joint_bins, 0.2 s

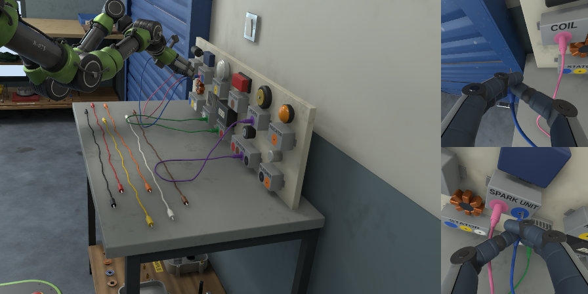R joints -46 52 56 0 -61 94, 707 304 178, 82 -6 -57, 20 -90 40, 0, tips 0 -3 141, 12 -4 143, -12 13 147. L joints 34 25 111 40 -104 56, 636 496 204, 74 36 -57, 13 -91 -40, 0, tips 0 3 141, 12 2 145, -12 -14 148. Torso joints 547. Base. Camera 229 -1190 580, 35 85 -39, 93 -34 9

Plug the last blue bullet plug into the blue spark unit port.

128 128 128 128 128 128 0 128 125 129 128 131 129 128 130 129 128 128 128 128 128 128 0 128 128 128 128 128 128 128 128 128 128 128 128 128
